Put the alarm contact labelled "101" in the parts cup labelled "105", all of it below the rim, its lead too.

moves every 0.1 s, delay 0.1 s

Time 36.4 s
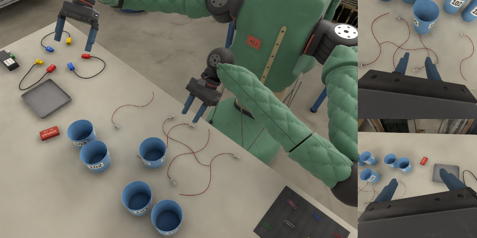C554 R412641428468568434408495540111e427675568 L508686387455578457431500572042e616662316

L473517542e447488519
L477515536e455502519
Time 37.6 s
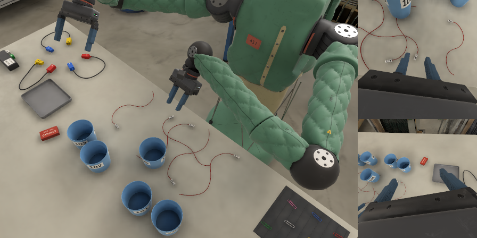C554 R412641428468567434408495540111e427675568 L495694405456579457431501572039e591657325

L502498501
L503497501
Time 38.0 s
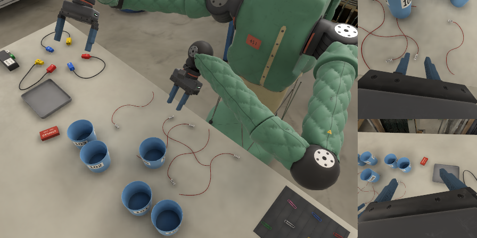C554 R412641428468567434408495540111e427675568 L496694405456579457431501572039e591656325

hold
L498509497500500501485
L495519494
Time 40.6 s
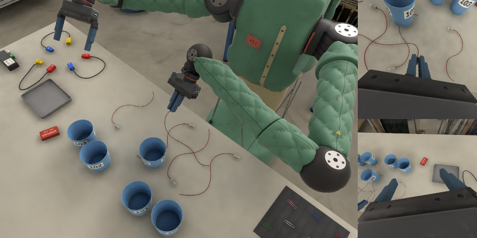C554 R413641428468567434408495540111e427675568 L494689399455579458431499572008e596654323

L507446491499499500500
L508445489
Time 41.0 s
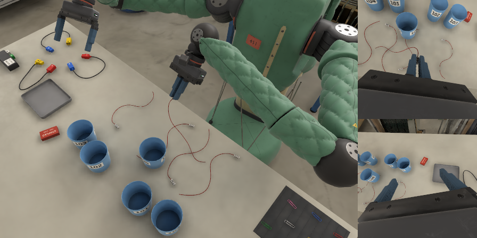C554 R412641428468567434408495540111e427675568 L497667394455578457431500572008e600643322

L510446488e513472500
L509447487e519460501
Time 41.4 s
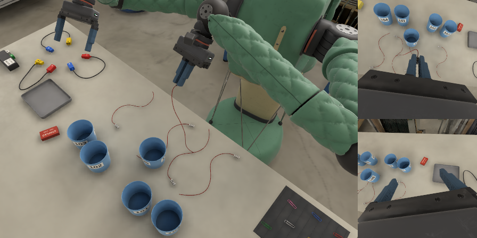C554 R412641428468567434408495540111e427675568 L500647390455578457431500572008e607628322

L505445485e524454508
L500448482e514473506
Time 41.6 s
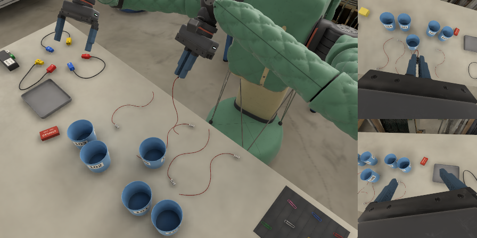C554 R412641428468567434408495540111e427675568 L501636387454577456431500572008e614615324

L494456478
L488464475499499501500
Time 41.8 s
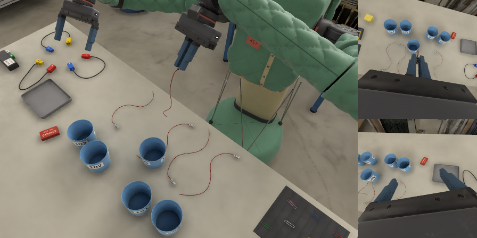C554 R413641429468567434408495540111e427675568 L501622382454578457431500572008e618608325

L483477473
L479486472
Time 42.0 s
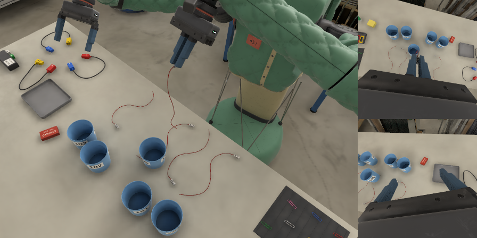C554 R412641428468567434408495540111e427675567 L498616377454577456430500572008e619606326

L477494473
L477496475
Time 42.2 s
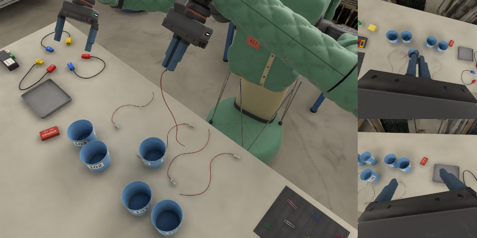C554 R412641428468567434408495540111e427675568 L493614371455577456430500572008e618606326

L480498479
L483498483
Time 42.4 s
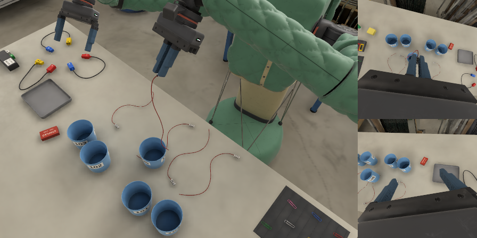C554 R412641428468567434408495540111e427675568 L487613365455577456430500572008e616607326

L488498488
L492498492
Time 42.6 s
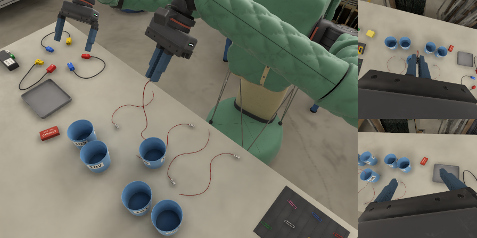C554 R412641428468567434408495540111e427675568 L484614363455577456430500572008e614608326

L497498496
hold
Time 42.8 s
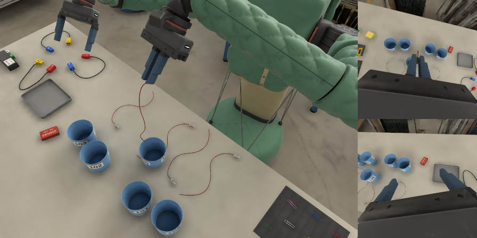C554 R412641428468567434408495540111e427675568 L482613360454577455430500572008e613608326

hold
hold
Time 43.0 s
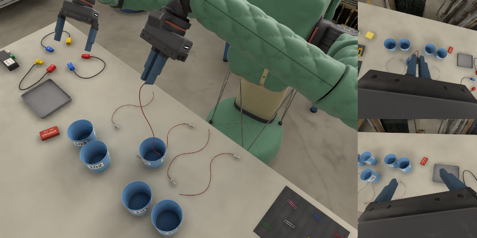C554 R412641428468567434408495540111e427675568 L482613360454577455430500572008e613608326

L501499500
hold
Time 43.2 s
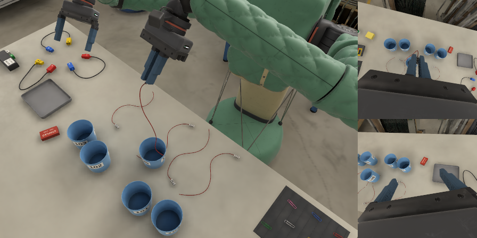C554 R412641428468567434408495540111e427675568 L482613360454577455430500572008e613608326

hold
hold
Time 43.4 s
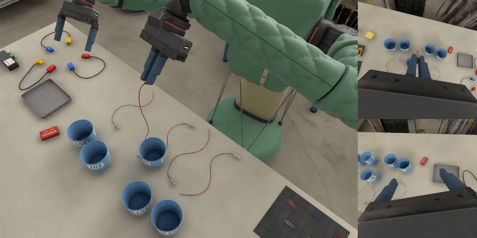C554 R412641428468567434408495540111e427675568 L482614360454577455430500572008e612609326

hold
hold
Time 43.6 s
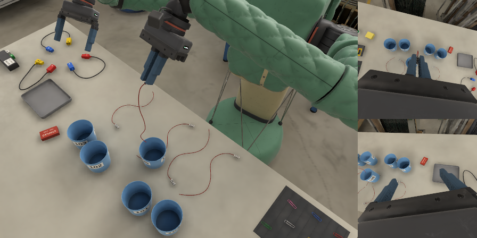C554 R412641428468567434408495540111e427675568 L482614360454577455430500572008e612609326

hold
hold
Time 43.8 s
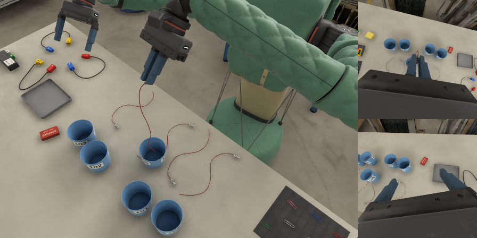C554 R412641428468567434408495540111e427675568 L482614360454577455430500572008e612609326

hold
hold
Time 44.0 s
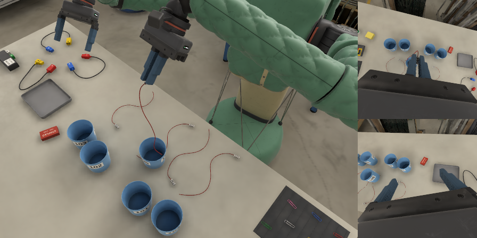C554 R412641428468567434408495540111e427675568 L482614360454577455430500572008e612609326

hold
hold
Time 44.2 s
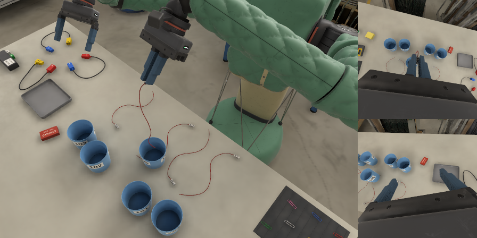C554 R412641428468567434408495540111e427675568 L482614360454577455430500572008e612609326

hold
hold
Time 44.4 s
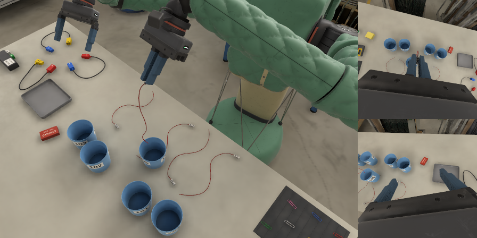C554 R412641428468567434408495540111e427675568 L482614360454577455430500572008e612609326

hold
hold
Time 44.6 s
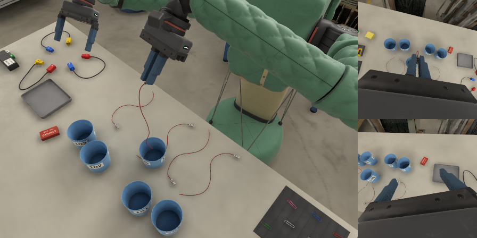C554 R412641428468567434408495540111e427675568 L482614360454577455430500572008e612609326

hold
hold
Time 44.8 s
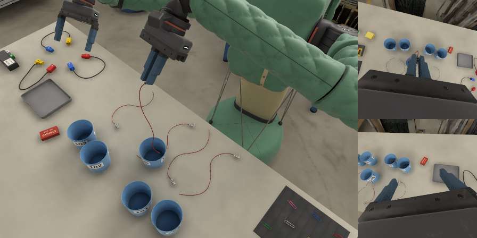C554 R412641428468567434408495540111e427675568 L482614360454577455430500572008e612609326

hold
hold
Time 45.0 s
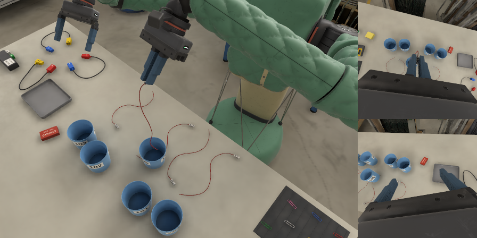C554 R412641428468567434408495540111e427675568 L482614360454577455430500572008e612609326

hold
hold
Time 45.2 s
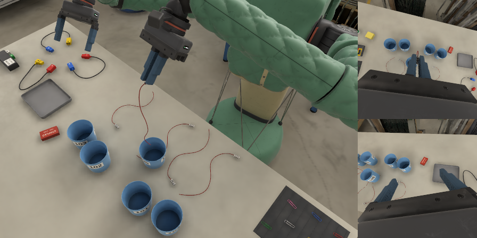C554 R412641428468567434408495540111e427675568 L482614360454577455430500572008e612609326

hold
hold
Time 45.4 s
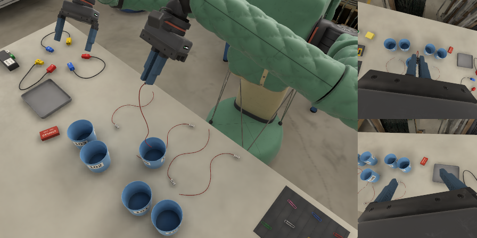C554 R412641428468567434408495540111e427675568 L482614360454577455430500572008e612609326

hold
hold
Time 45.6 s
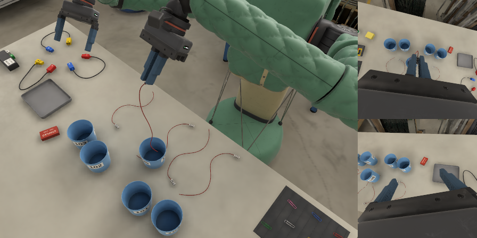C554 R412641428468567434408495540111e427675568 L482614360454577455430500572008e612609326

hold
hold
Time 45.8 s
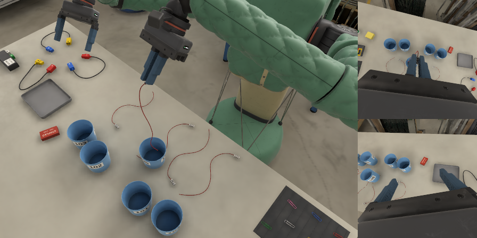C554 R412641428468567434408495540111e427675568 L482614360454577455430500572008e612609326

hold
hold
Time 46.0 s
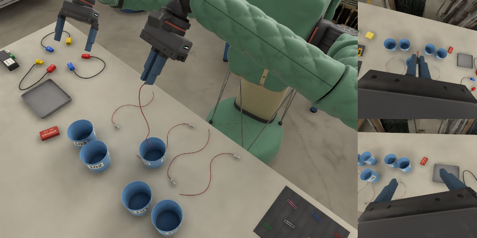C554 R412641428468567434408495540111e427675568 L482614360454577455430500572008e612609326

hold
hold
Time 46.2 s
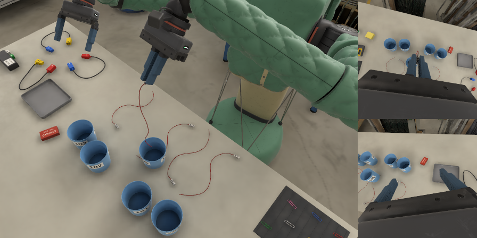C554 R412641428468567434408495540111e427675568 L482614360454577455430500572008e612609326

hold
hold
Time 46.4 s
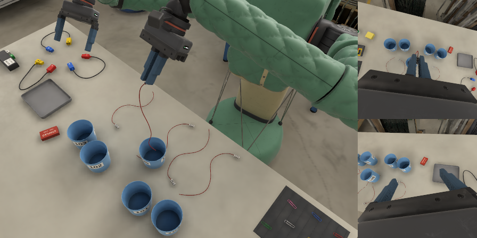C554 R412641428468567434408495540111e427675568 L482614360454577455430500572008e612609326

hold
hold
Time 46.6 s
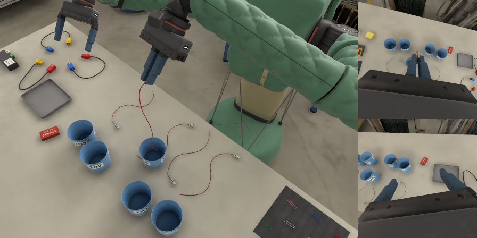C554 R412641428468567434408495540111e427675568 L482614360454577455430500572008e612609326

hold
hold
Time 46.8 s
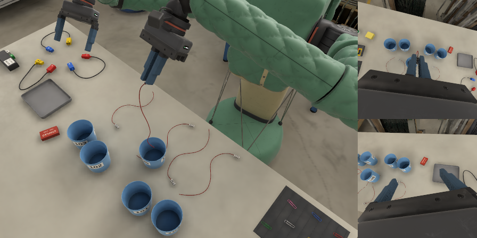C554 R412641428468567434408495540111e427675568 L482614360454577455430500572008e612609326

hold
hold
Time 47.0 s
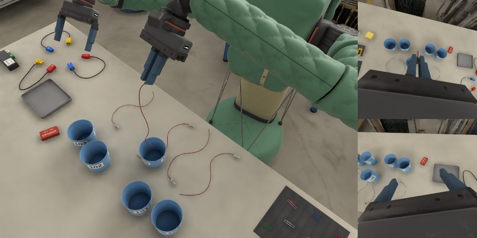C554 R412641428468567434408495540111e427675568 L482614360454577455430500572008e612609326

hold
hold
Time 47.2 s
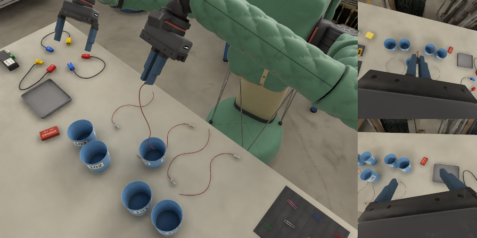C554 R412641428468567434408495540111e427675568 L482614360454577455430500572008e612609326

hold
hold
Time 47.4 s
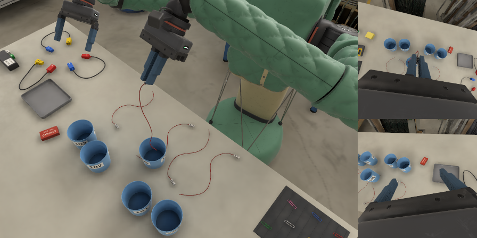C554 R412641428468567434408495540111e427675568 L482614360454577455430500572008e612609326

hold
hold
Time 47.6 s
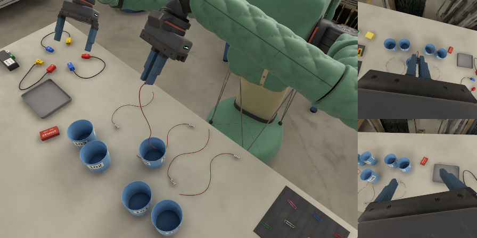C554 R412641428468567434408495540111e427675568 L482614360454577455430500572008e612609326

hold
hold
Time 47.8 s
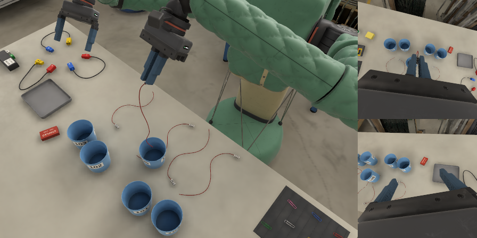C554 R412641428468567434408495540111e427675568 L482614360454577455430500572008e612609326

hold
hold
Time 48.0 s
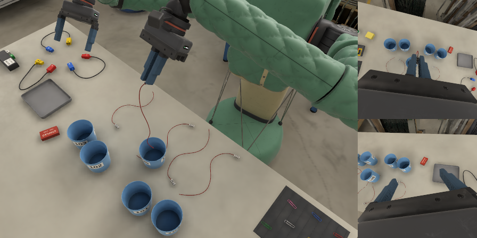C554 R412641428468567434408495540111e427675568 L482614360454577455430500572008e612609326

hold
hold
L500511503502501497500
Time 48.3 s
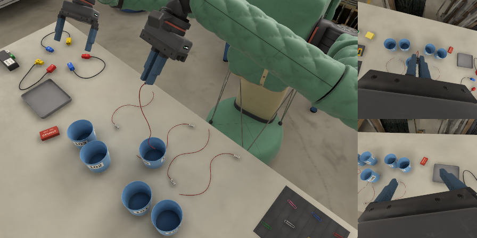C554 R412641428468567434408495540111e427675568 L482614360454577455430500572008e612609326

L497524506505501495500
L496534504508500492500
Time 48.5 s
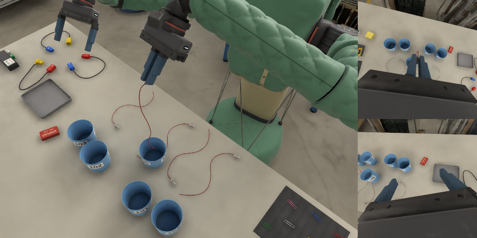C554 R412641428468567434408495540111e427675568 L482614360454577456430500572008e612609326

L498539500510500490500
L501541496511501489500
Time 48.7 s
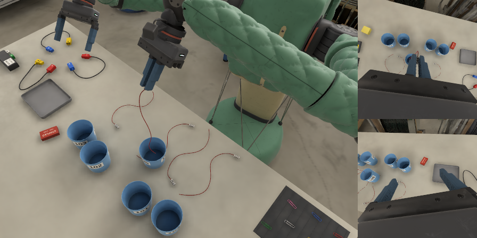C554 R413641428468567434408495540111e427675568 L480620362458581459431500572008e609613326

L502541495512500488500e487524497
L502539495512500488500
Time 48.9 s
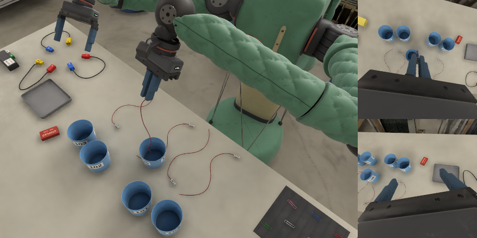C554 R412641428468567434408495540111e427675568 L480631361466588468431500573008e607618325

L501535495511500488500
L501534495511500489500
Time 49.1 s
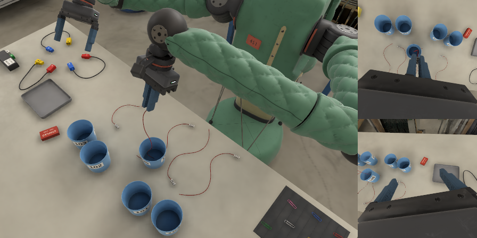C554 R413641428468567434408495540111e427675568 L480640360475594476431500573008e606622324

L501532496511500489500
L501532497510500489500e488517501
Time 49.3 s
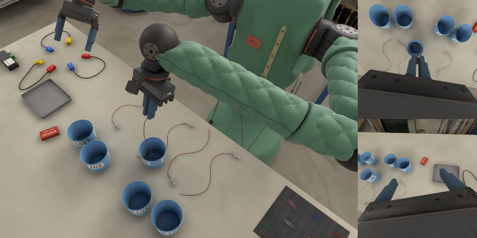C554 R412641428468567434408495540111e427675568 L480648359483597484431500573008e603627324

L501531498510500490500e490504503
L501530499509500491500e489506503
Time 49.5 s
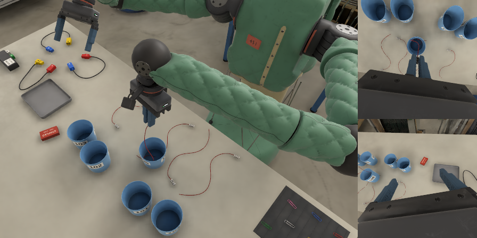C554 R412641428468567434408495540111e427675568 L480655358491599491431500573008e602630324

L501529499509500491500
L501530499508500492500
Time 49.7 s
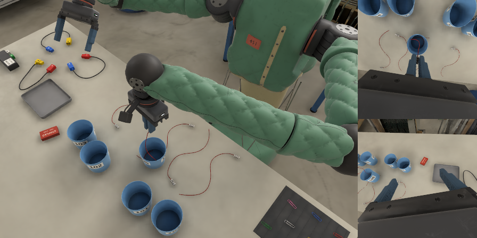C554 R412641428468567434408495540111e427675568 L480662357498600498431500573008e601630324

L501530499507500493500
L502529500505500495500
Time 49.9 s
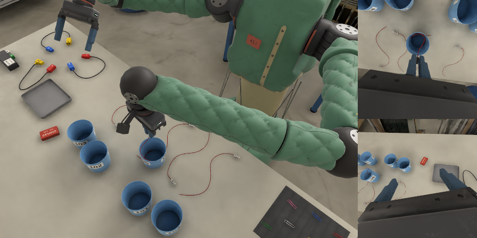C554 R413641429468567434408495540111e427675568 L479667357503600503431500573008e598634324

L502529501503500497500
L502528501
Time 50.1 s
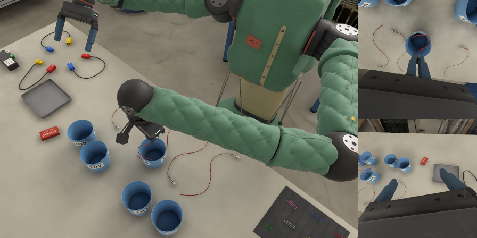C554 R412641428468567434408495540111e427675568 L480675357508599508431500573008e597639324

L502528501
L502528501500500500500
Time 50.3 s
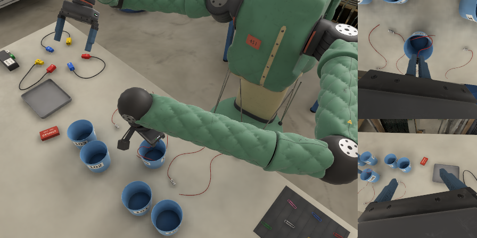C554 R412641428468567434408495540111e427675568 L480681357509599509431500573008e597642323

L502527501
L502525501
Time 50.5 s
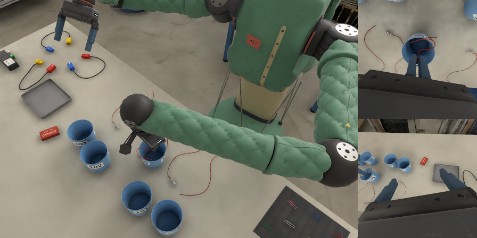C554 R413641428468567434408495540111e427675568 L480688357510599509431500573008e597645323

L503524501
L503524501
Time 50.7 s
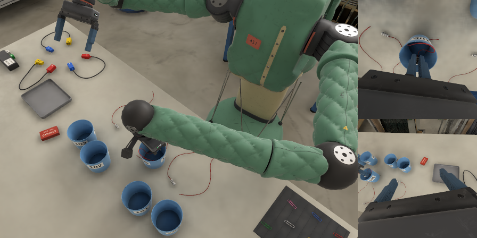C554 R412641428468567434408495540111e427675568 L480693358510599509431500573008e598648323

L502522501
L502520501
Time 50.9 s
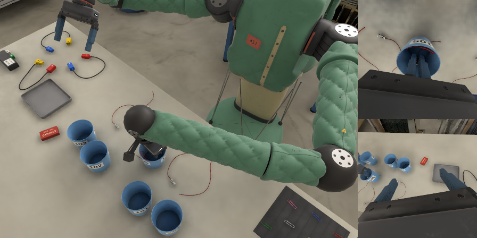C554 R412641428468567434408495540111e427675568 L480699358510599509431500573008e598651322

L502517501
L501510500
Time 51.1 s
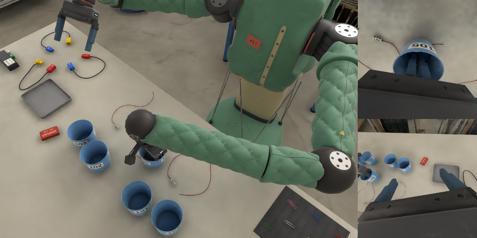C554 R412641428468567434408495540111e427675568 L480704358510599509431500573008e598654322

hold
hold
